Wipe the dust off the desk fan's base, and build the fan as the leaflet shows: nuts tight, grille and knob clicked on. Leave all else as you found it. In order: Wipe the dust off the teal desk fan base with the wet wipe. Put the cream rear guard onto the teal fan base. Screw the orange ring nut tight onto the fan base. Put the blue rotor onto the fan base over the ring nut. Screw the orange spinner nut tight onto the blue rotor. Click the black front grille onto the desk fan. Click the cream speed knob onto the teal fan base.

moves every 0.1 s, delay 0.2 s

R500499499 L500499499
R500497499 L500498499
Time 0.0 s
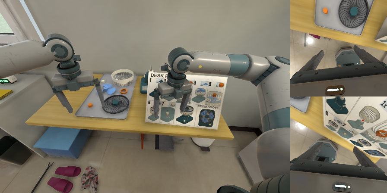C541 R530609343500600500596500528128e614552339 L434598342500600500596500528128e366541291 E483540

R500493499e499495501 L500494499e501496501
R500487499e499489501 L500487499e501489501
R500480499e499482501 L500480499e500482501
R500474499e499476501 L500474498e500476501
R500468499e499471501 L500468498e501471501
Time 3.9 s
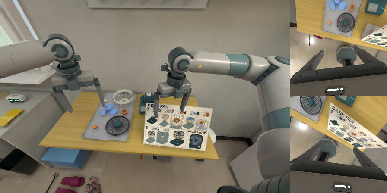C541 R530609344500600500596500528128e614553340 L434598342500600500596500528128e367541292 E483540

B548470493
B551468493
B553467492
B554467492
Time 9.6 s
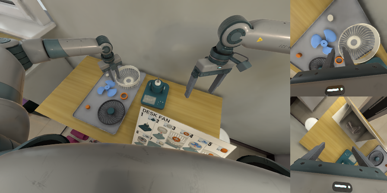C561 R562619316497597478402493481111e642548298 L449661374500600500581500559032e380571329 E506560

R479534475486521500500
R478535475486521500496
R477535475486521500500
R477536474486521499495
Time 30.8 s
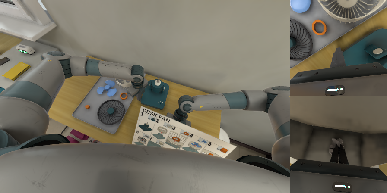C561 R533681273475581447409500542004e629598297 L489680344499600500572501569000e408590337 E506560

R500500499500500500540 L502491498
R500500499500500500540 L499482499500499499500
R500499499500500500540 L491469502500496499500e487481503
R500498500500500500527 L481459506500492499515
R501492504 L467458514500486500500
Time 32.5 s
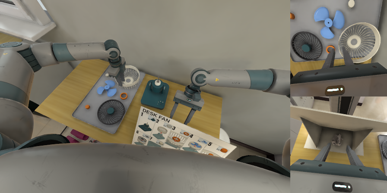C561 R542652292475581447409500542066e636578299 L460661366500600500532500595031e385576331 E506560

hold
hold
hold
hold
L499505500
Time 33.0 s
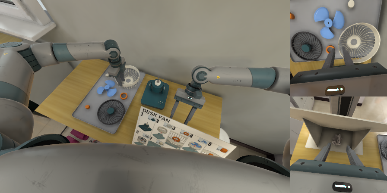C561 R542650292475581446409500542066e636577300 L460661366500600500532500595031e385576331 E506560

L498511500
L498517500
L498519500
L499520499
L499517499
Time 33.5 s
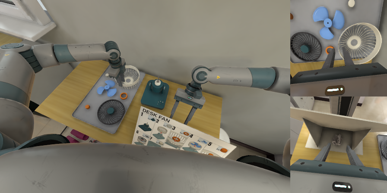C561 R542650292475581446409500542066e636577300 L460664367500600500532500595031e385577331 E506560

L500512499
hold
hold
hold
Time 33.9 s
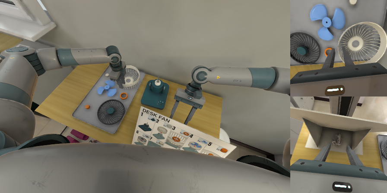C561 R542650292475581446409500542066e636577300 L460670367500600500532500595031e386581330 E506560

hold
L499499499500500500469
hold
hold
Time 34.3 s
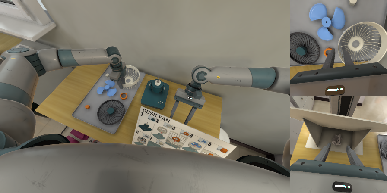C561 R542650292475581446409500542066e636577300 L460671367500600500532500595030e386581330 E506560

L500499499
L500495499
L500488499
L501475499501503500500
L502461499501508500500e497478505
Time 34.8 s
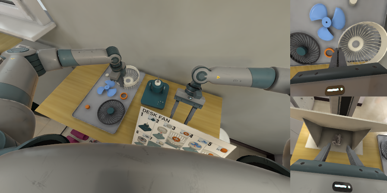C561 R542650292475581446409500542066e636577300 L460670366500600500532500595003e386581330 E506560

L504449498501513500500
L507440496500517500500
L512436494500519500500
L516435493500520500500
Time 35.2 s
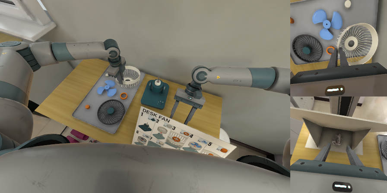C561 R542650292475581446409500542066e637577300 L460658366500600501540499591011e384575331 E506560

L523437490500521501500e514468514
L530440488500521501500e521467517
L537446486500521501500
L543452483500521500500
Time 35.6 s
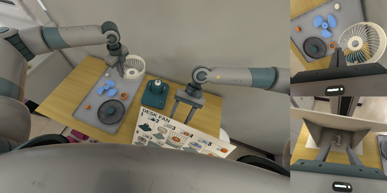C561 R542650292475581446409500542066e637577300 L466638364500600501560499580003e385565334 E506560

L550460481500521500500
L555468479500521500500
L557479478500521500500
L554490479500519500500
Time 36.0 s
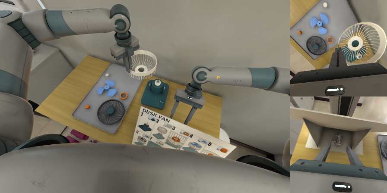C561 R542650292475581446409500542066e636577300 L480623359500600501577500564003e395556340 E506560

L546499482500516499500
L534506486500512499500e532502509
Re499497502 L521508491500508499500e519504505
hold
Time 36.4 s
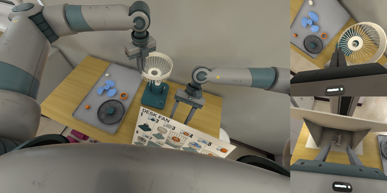C561 R542650292475581446409500542066e636577300 L496620353499600500588501547003e411554346 E506560

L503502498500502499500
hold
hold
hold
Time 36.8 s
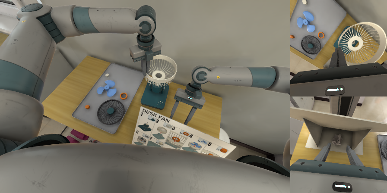C561 R542650292475581446409500542066e636576300 L500622352500600500591500542003e416555347 E506560

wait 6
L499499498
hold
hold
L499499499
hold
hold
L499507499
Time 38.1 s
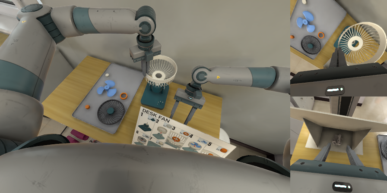C561 R542650292475581446409500542066e636576300 L500622351500600500591500542003e416555347 E506560

L499516498
L499528498
L499535498
L500533499
L499527498
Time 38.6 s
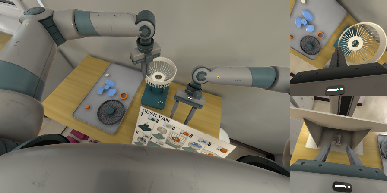C561 R542650292475581446409500542066e636576300 L500626351500600500591500542003e415558347 E506560

L499519499
L499516499
L500514499
L500513499
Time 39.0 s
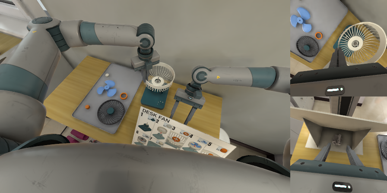C561 R542650292475581446409500542066e636576300 L500636351500600500591500542003e416564346 E506560

L499509499
L499505499
hold
hold
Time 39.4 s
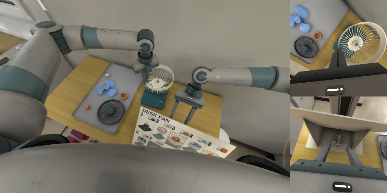C561 R542650292475581446409500542066e636576300 L500641351500600500591500542003e416567346 E506560

hold
L499499499500500500529
hold
hold
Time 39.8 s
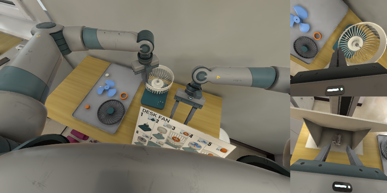C561 R542650292475581446409500542066e636576300 L500641351500600500591500542003e416568346 E506560

hold
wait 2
L500490499
L498481499
L488472499500502500500e489480500
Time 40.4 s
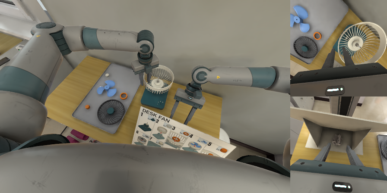C561 R542650292475581446409500542066e636576300 L500641351500600500591500542032e416568346 E506560

L474472499500504500507
L457485499500506500500
R499499500501501500500 L444504500500507500512
R503498506501505500500 L439523499500508500500
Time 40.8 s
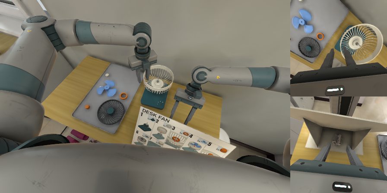C561 R542650292475581446409500542066e636576300 L496634351500600500592500539039e412563346 E506560

R508497514500510500500 L440536499500509500512
R514498524500516500500 L445546499500509500500
R518501531500520500497 L452552500500509500505e463522476
R520504537500523500500 L460558499500509501500
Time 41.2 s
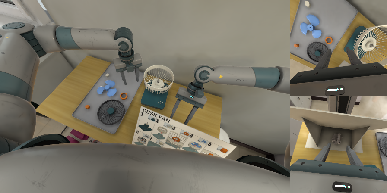C561 R544650295471581448412500548066e638576298 L478641352500600500595499531062e396564339 E506560

R519507540500524500496 L466562499500509501500
R516509542500525500500 L475563499500508500500
R513511543500525500495 L482560499500508500500
R510511544501525499500 L489549499501506500500
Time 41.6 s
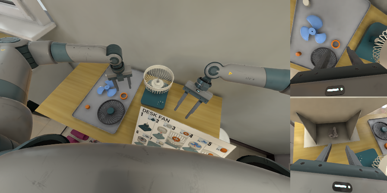C561 R549651307459580457427500568059e644574291 L464660352500600500598500521067e385572332 E506560

R507512545501525499496 L494536499501505500500
R504513545501525500500 L498521499e504508500
R501514546500525500496 L499510499e503503501
R497514546500525500500
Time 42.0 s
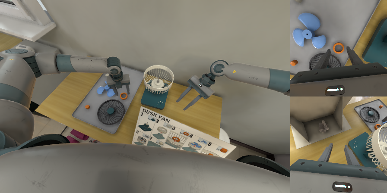C561 R553655322450581470449500586050e647575287 L461675352500600500599500514067e383581328 E506560

R493515546501525500500
R489515545501526500500e491507510
R486516543501526500500
R483516542501525500500
